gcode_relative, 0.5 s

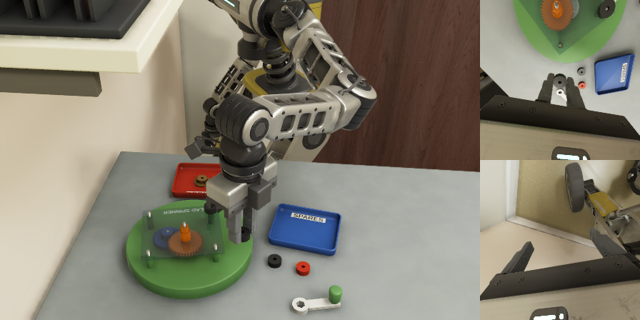R 42 -271 459, 0 0 -100, 0 100 0, 110. L 382 603 967, 0 -1 -100, -94 -35 0, 24. Base. Camera 661 1136 1532, -37 -73 -58, -89 45 0

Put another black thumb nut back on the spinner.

T2 G91 G1 X105.5 Y-64.7 Z1.1 A0.2 B0.0 C43.1 S0.3
